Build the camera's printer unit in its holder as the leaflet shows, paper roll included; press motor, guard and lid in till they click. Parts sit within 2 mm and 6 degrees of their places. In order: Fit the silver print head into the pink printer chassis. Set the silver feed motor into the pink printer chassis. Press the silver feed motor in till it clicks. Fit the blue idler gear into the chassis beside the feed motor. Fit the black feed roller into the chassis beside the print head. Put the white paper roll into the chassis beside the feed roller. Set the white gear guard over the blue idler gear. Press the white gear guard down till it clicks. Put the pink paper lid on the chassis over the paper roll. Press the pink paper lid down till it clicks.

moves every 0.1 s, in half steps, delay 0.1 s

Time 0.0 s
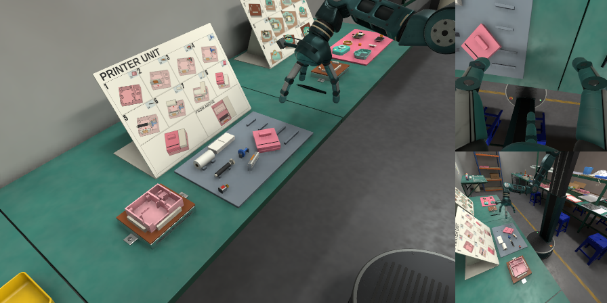C538 R548617464493600502587505549148t500416653i573542653m427542653e610563421

hold
R500488500
R500468500
R503464495508488498500
R508476490521472494500
R510494483531458492500
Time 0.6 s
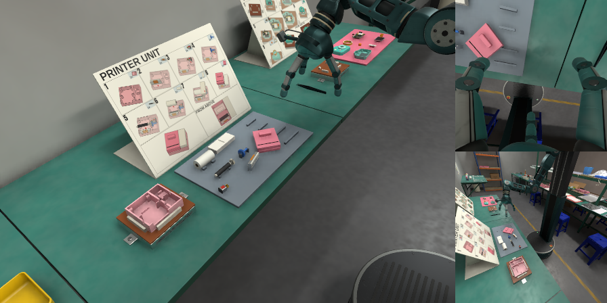C538 R549611463494599509582500558148t500416653i573542653m427542653e610564420

R511506478534450489500
R511512478534448489500
R511512478534446489500
R511510478534446489500
R510506476532446487500
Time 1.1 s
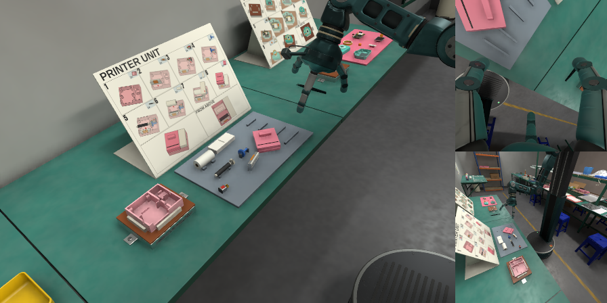C538 R552613458492592538544469584148t500416653i573542653m427542653e614567410

R508504475531446485500
R507504473531446485500
R509506473529446486500
R509506473529446484500
R509504473529446484500
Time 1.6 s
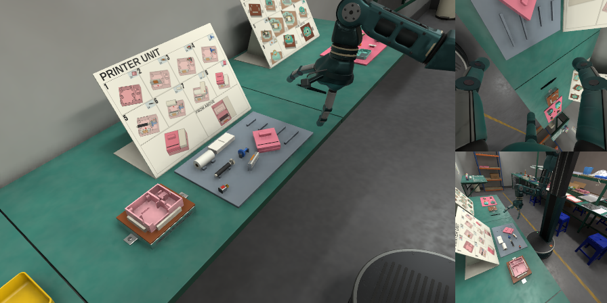C538 R554614452480580556494442581148t500416653i573542653m427542653e620570401

R509504473531446483500
R510506475530448481500
R508506475530448479500
R508506475530450479500
R508508475532450479500
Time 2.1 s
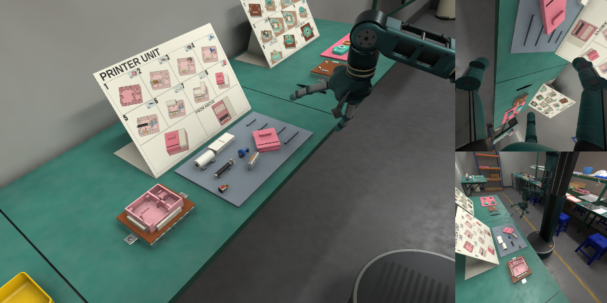C538 R556615445463569563449429548148t500416653i573542653m427542653e629572394

R508508475531450477500
R508508475533452476500
R508510475533452476500
R506510476532452475500
R503510474532454475500
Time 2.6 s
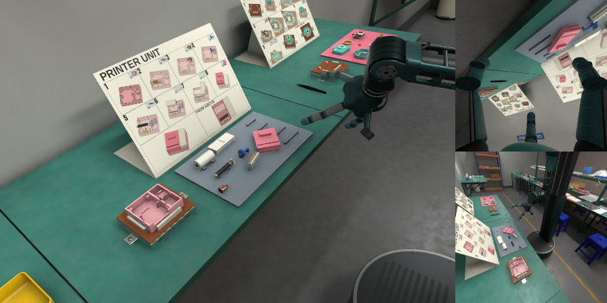C538 R557617438448560561422437496148t500416653i573542653m427542653e638572392

R503510472532454475500
R504512470534454474500
R504510468534456474500
R505512464534458472500
R504510462536458473500
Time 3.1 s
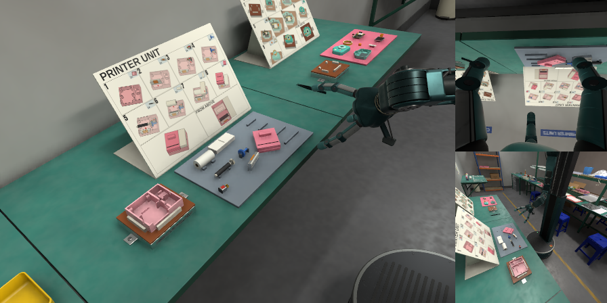C538 R558620429438556555422467446148t500416653i573542653m427542653e645571393

R506506461536458473500
R509502458536458473500
R511500456537458475500
R513496455535458478500
R513492457536456480500
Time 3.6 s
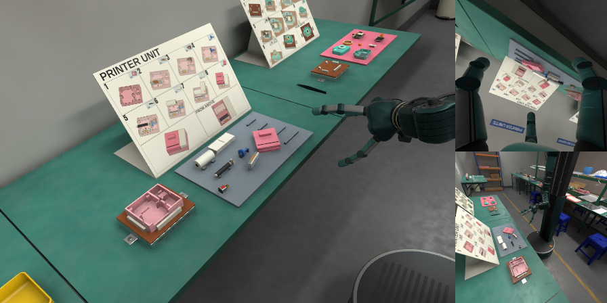C538 R560620417430553548447508415148t500416653i573542653m427542653e649571398

R513490457534454480500
R514490459533452483500
R516490460531450483500
R517490462531450483500
R517488464531448483500
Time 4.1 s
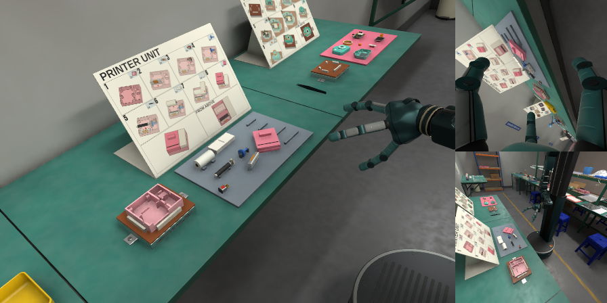C538 R564618406422554531493542409148t500416653i573542653m427542653e656568408

R520488466531448483500
R522488467531448483500
R523488469533448485500
R525488470534448487500
R526488472532450489500
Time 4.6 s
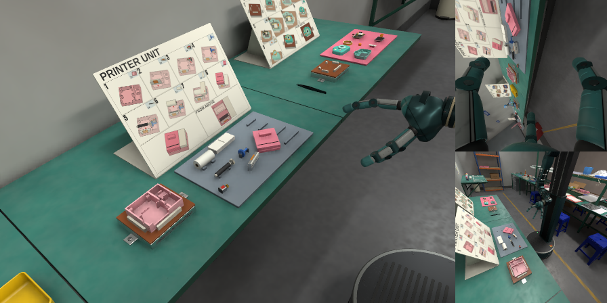C538 R570614396421560510540564435148t500416653i573542653m427542653e663562422

R527490476532452489500
R522498482527462493500
R515510488515476496500
R509514494508488498500
hold
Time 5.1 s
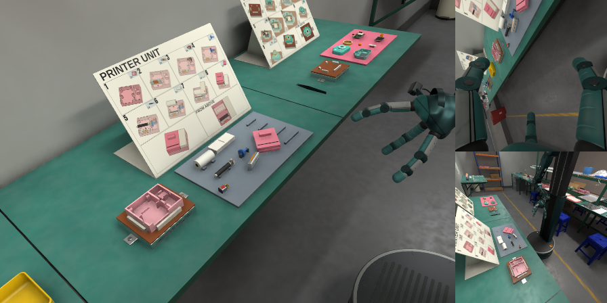C538 R575615392423564500560571464148t500416653i573542653m427542653e664557430

R500502500500498500500
hold
hold
hold
B500500506
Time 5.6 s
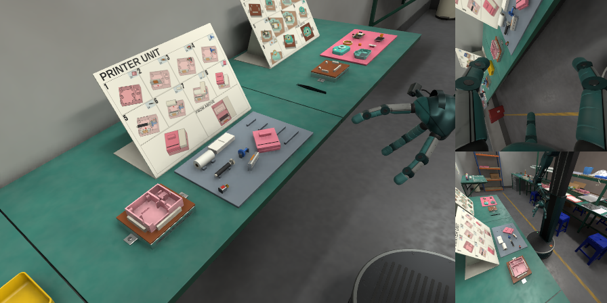C538 R575615392423564499560571464148t500416653i573542653m427542653e665557430

B500500521
R499500498 B500500539
B500500552
B500500557
B500500553
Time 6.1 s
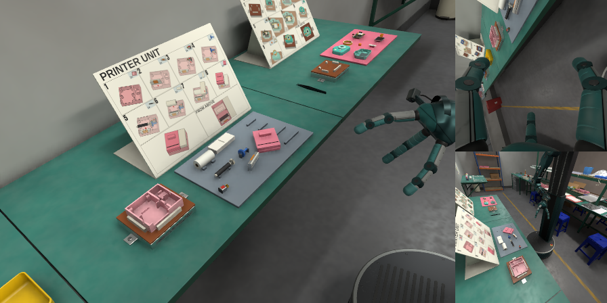C538 R574615380424564488565571473148t500416653i573542653m427542653e657557432

B500500539
B500500520
B504500505
B513500499
R498500502 B525500498
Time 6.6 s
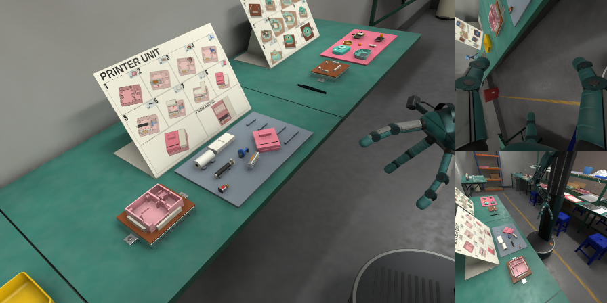C538 R573615375425564483566572478148t500416653i573542653m427542653e651557433

B537500499
B547500500
B555500500
B561500500
B565500500
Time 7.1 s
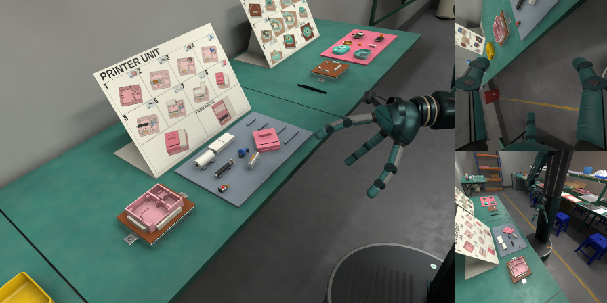C538 R548615386425564483566571478148t500416653i573542653m427542653e628557442

B566500500
B564500500
B561500500
B555500500
B547500500
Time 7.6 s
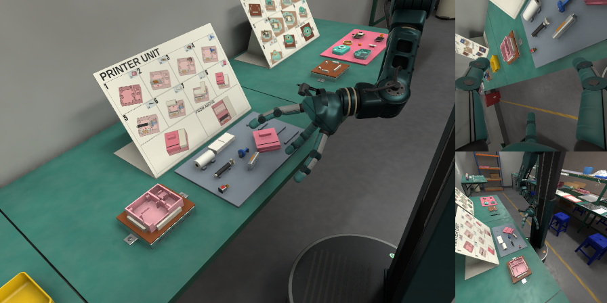C538 R516615398425564483567571478148t500416653i573542653m427542653e597557455

B537500500
B526500500
B514500500
B507500496
B510500483
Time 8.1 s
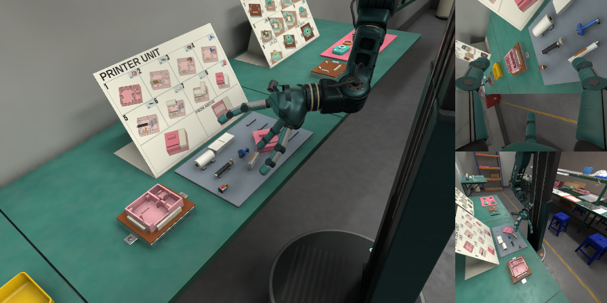C538 R505615403425564483567571478148t500416653i573542653m427542653e585557460

B520499464
B530498448
R491504507 B537498440
B539498438
B537498440
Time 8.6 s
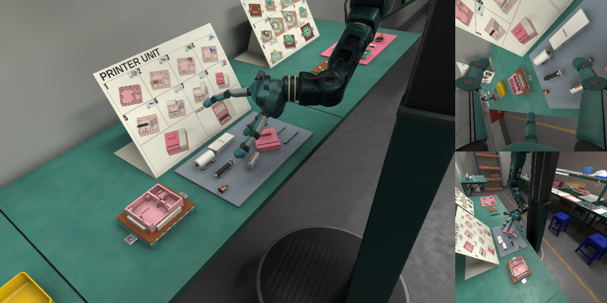C538 R491616425424564497561571466148t500416653i573542653m427542653e581557466

B531498448
B522499464
B511499483
R501498496
hold
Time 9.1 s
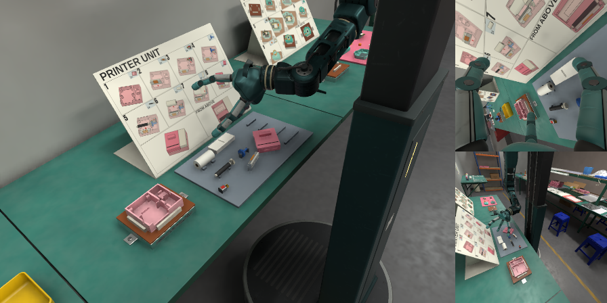C538 R484615440424564506557571459148t500416653i573542653m427542653e578557470

hold
hold
hold
R508506493498500490500t500501500i499500500m501500500 B500500500
R520510480497500475500t500507500i494497500m506497500
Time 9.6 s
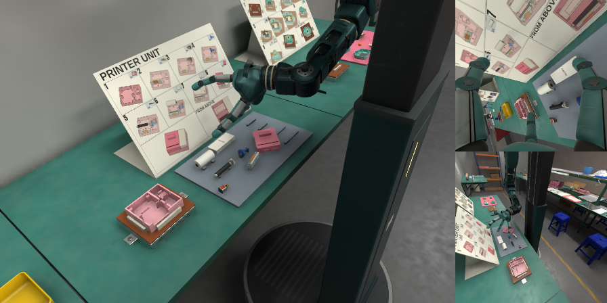C538 R485616439425566506559570459148t500416653i573542653m427542653e576557472

R534518466497500458500t500512500i490494500m510494500
R546526457497500446500t500511500i490494500m510494500
R552530449496500437500t500509500i491495500m509495500
R555530446495500434500t500506500i491495500m509495500
R554532448496500436500t500505500i491495500m509495500
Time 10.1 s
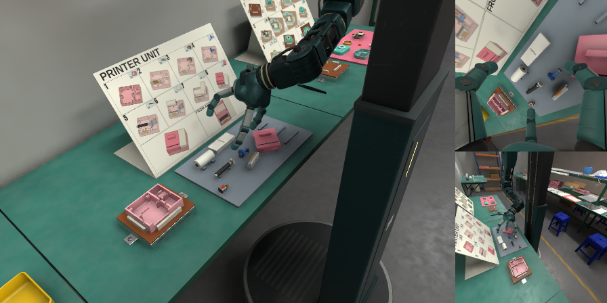C538 R499623427466594503584532456120t500431653i559534653m441534653e569560471

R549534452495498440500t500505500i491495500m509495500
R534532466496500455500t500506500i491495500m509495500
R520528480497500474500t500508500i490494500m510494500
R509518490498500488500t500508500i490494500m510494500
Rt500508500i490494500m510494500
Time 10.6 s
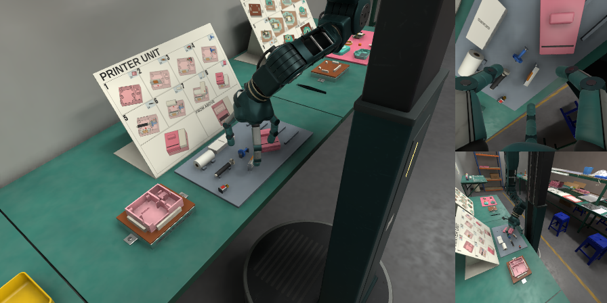C538 R508631419499600500590500456092t500441653i545526653m455526653e568565461

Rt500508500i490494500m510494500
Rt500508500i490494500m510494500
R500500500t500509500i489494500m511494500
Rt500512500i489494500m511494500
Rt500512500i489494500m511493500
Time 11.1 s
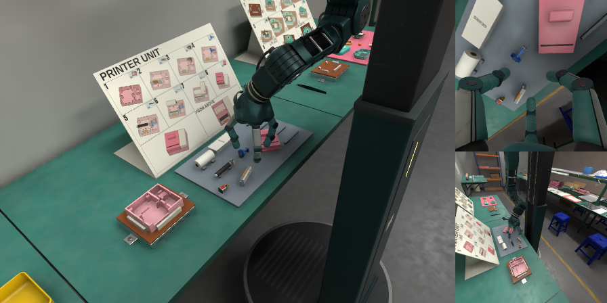C538 R508631419500600499590500456060t500454653i530517653m470517653e568565460

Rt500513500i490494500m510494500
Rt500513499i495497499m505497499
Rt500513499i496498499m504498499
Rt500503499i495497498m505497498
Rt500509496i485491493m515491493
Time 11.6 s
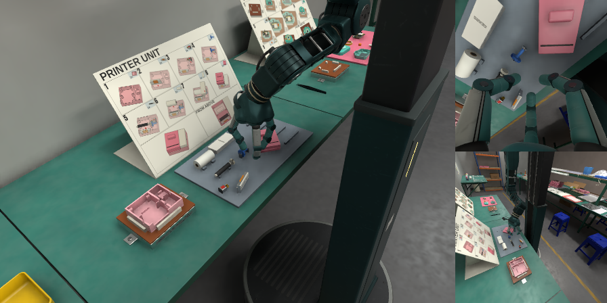C538 R508631419500600500590500456033t500473652i520512652m480512652e568565460

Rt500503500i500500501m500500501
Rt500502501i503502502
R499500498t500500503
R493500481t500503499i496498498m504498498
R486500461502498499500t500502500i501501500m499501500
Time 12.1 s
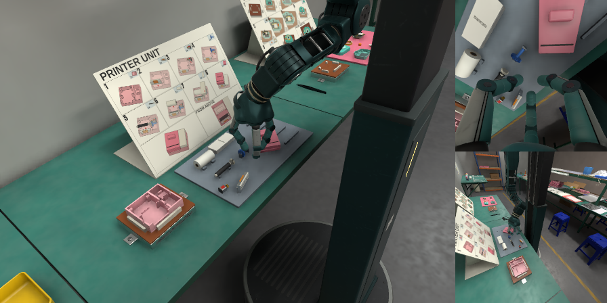C538 R507631418499600499590500456028t500476652i518511652m481511652e566565460

R475500437
R469500422499496498500t500499501
R474500429
R481500449500498500500
R490498474
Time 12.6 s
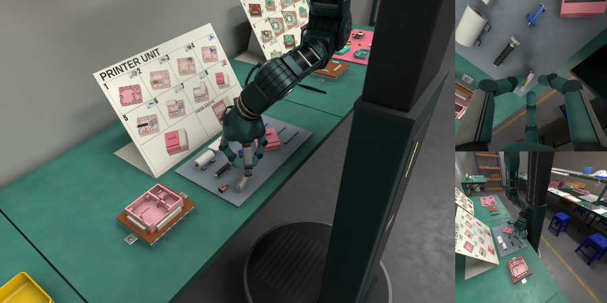C538 R501631401500600500591500459029t500477652i519511652m480511652e554570448

R497498492
hold
hold
R500512500
R500524500
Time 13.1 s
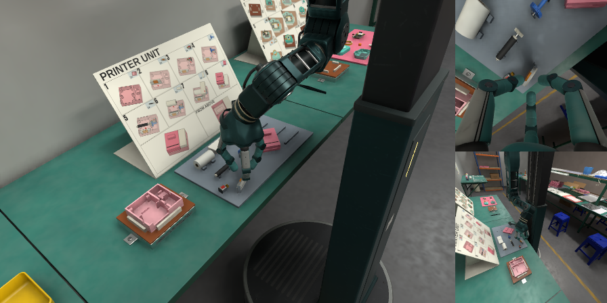C538 R500632400500600500591500459029t500477652i520511652m480511652e553571447

R500530500
R500530500
R500524500
R500516500
R500508500
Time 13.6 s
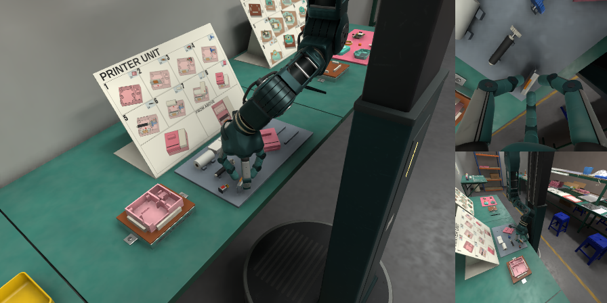C538 R500639400500600500591500459029t500477652i520511652m480511652e553571447

hold
hold
Rt500509500i493496500m508496500
hold
Ri493496500
hold
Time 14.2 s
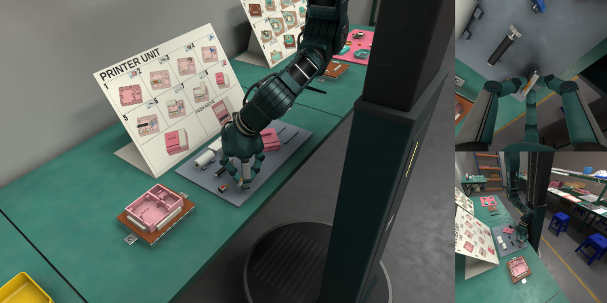C538 R500639400500600500591500459016t500484653i514508653m486508653e553571447

Rt500504499i497498500m503498499
Rt500505499i496497500m504498499
Rt500507498i495497499m505497498
Rt500508498i494497498m506497498
Rt500509496i494497496
Rm506497497
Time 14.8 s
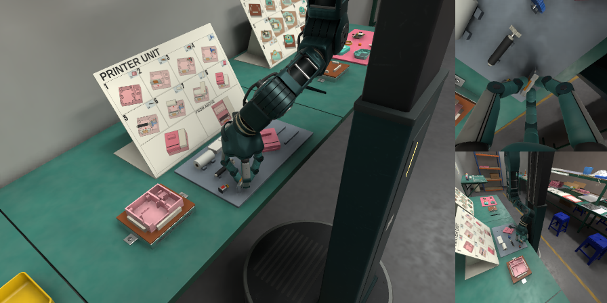C538 R500639400500600500591500459012t500485654i512507653m488507653e553571447

hold
hold
R500484500
R500466500499502498500
R499444496497506499500
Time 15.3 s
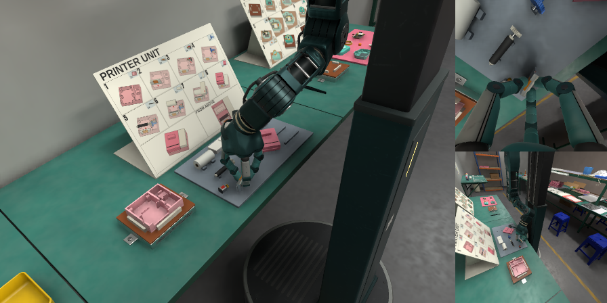C538 R500636400500600500591500458011t500485653i512507652m488507653e553571447

R494432489492512496500
R485446476481528494500
R478472463469544492500
R475490460466552489500
R473498461466554489500
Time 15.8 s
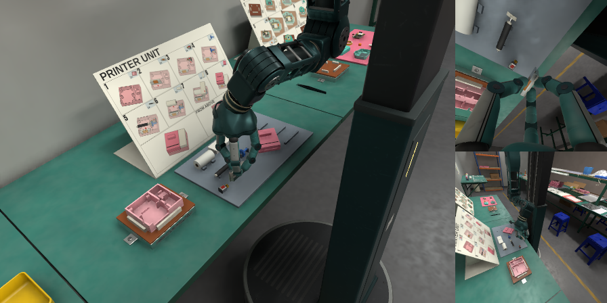C538 R496625392503598479574484435011t500485653i512507652m488507653e551571442

R470500464469554490500
R470500464471554489500
R469500467474556488500
R467502469474556488500
R466502472477556489500
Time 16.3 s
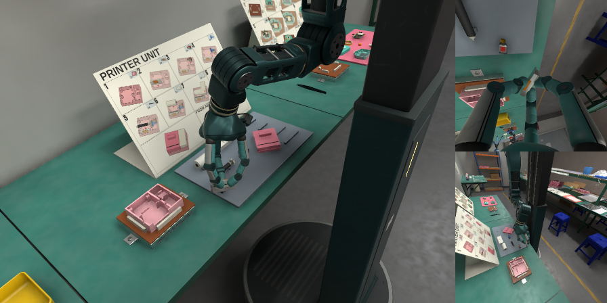C538 R488625382494588453531457415011t500485653i512507652m488507653e546572436

R465500474478556487500
R464500477482556485500
R463500480484558485500
R463500481484558485500
R465500485486556484500
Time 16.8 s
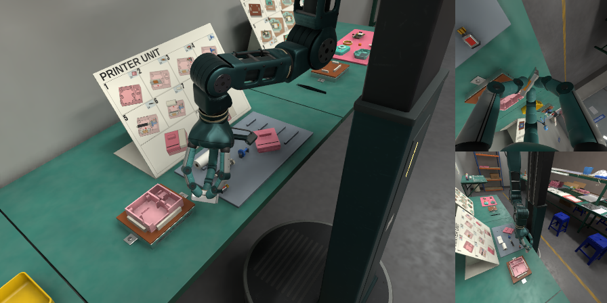C538 R477625376478581446478442422011t500485653i512507652m488507653e540572431

R465500485487558483500
R464500488489558483500
R464498490491558480500
R465498492492558479500
R468500493494556479500
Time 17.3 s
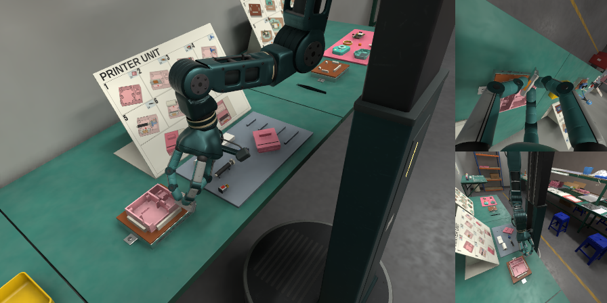C538 R467625373464581455433444452011t500485653i512507652m488507653e532571426

R468500495494556477500
R469498497495556476500
R470498498497556475500
R471498498499556473500
R474498499500554470500
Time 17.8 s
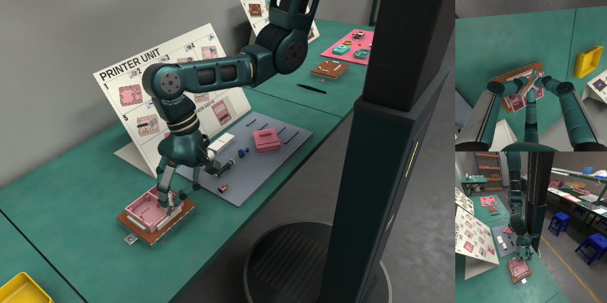C538 R459625372464589472408461497011t500485653i512507652m488507653e521568421

R476498498500554470500
R478498499502554470500
R480498499503552467500
R480500499503550467500
R480502499503548467500
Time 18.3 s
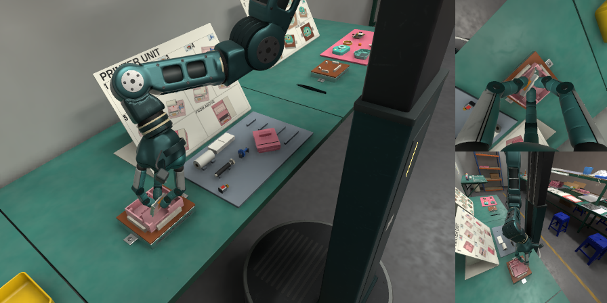C538 R454625372482598488411489543011t500485653i512507652m488507653e507561416

R485506499503542469500
R490512502503528480500
R496516501500516489500
R500510500
hold
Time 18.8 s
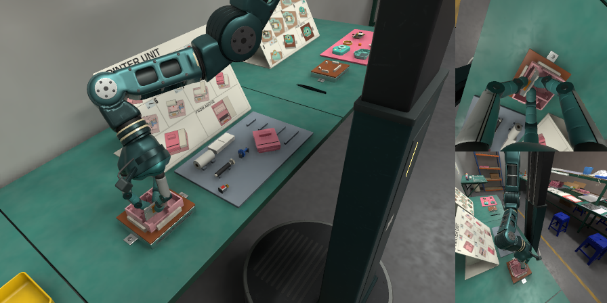C538 R452628372496600492423502563011t500485653i512507652m488507653e499556414

hold
hold
R500500500501500497500
R501502502500500496500
R499502503498500494500
